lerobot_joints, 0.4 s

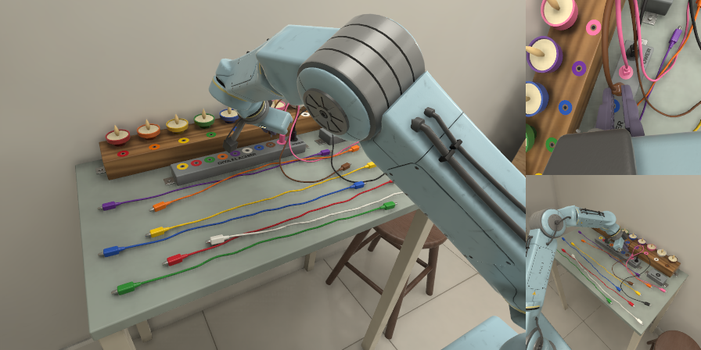R joints -38 50 -37 76 -30 58 68, 703 84 867, 33 -55 -77, -86 -51 0, 11. Torso joints 374. Base. Camera 91 419 1244, 71 -38 -60, -45 -89 2
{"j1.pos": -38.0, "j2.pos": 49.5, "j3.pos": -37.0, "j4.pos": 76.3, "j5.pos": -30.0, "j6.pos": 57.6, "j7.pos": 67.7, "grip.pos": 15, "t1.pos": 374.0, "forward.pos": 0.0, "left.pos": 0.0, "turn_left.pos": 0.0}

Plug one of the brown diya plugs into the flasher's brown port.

{"j1.pos": -38.2, "j2.pos": 51.1, "j3.pos": -37.0, "j4.pos": 76.6, "j5.pos": -29.7, "j6.pos": 57.0, "j7.pos": 68.9, "grip.pos": 0, "t1.pos": 374.0, "forward.pos": -0.1, "left.pos": 0.0, "turn_left.pos": 0.0}
